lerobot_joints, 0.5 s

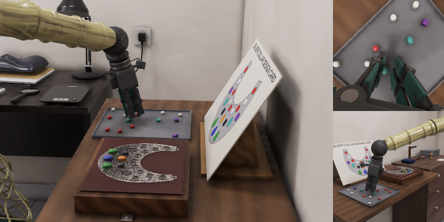R joints 120 32 62 110 -78 -60 34, 721 -13 886, 19 16 -97, 62 -78 0, 21. Torso joints 484. Base. Camera 1123 -1292 1380, -21 91 -35, 97 23 1
{"j1.pos": 119.7, "j2.pos": 31.6, "j3.pos": 62.3, "j4.pos": 109.9, "j5.pos": -77.5, "j6.pos": -59.9, "j7.pos": 33.9, "grip.pos": 19, "t1.pos": 483.8, "forward.pos": 0.0, "left.pos": 0.0, "turn_left.pos": 0.0}

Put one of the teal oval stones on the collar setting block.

{"j1.pos": 119.7, "j2.pos": 30.9, "j3.pos": 61.2, "j4.pos": 110.0, "j5.pos": -78.5, "j6.pos": -59.0, "j7.pos": 37.6, "grip.pos": 19, "t1.pos": 483.7, "forward.pos": 0.0, "left.pos": 0.0, "turn_left.pos": 0.0}
